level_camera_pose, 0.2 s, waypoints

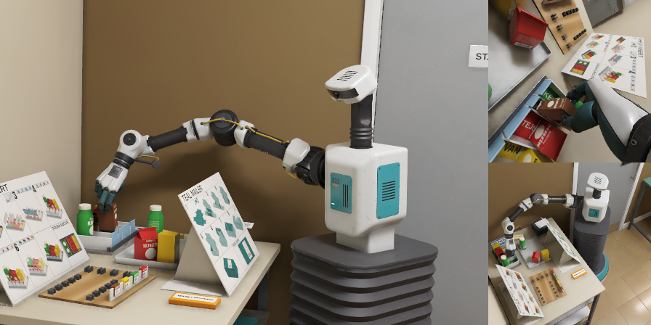R -421 471 2118, -31 91 27, -21 21 -95, 23, tips 14 28 124, 24 65 126, 6 66 125, -10 43 56, -22 41 51. Base. Camera 1470, 1 14 99, 100 -5 0
R395618780469591527479521405023t500500500i500500500m500500500r500500500l500500500 B500500500

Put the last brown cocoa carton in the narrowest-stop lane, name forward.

R395621779468591527479521405008t502518495i499490497m500492497
